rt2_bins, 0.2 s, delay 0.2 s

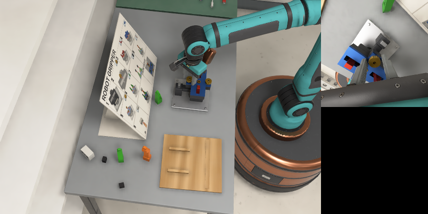R 613 -87 939, 0 0 -100, 43 -90 0, 35. Camera 1012 660 2082, -18 -49 -85, -95 32 2

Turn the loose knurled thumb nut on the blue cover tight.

0 128 128 128 128 128 205 174
